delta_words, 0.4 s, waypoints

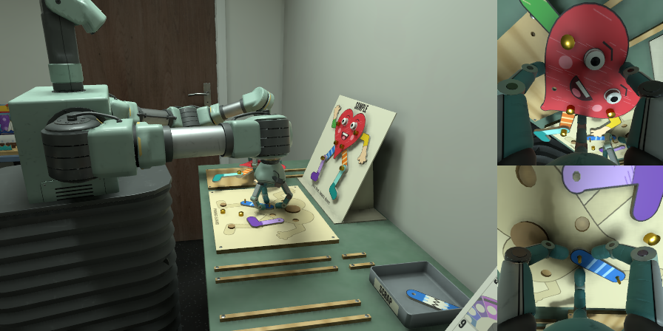R 62 474 1000, -1 100 0, -96 -1 29, 38, tips 0 -27 132, 24 13 132, -23 13 132. L 44 419 1273, 0 100 0, 99 0 15, 119, tips 0 71 147, 58 -29 148, -59 -30 147. Base. Camera 477, 0 32 95, 100 0 0

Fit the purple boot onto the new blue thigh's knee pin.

R right 3 up 28 near 8 ccw 4 open 1i500501501m500501501 L right 0 close 15t501483502i485514500m512509501
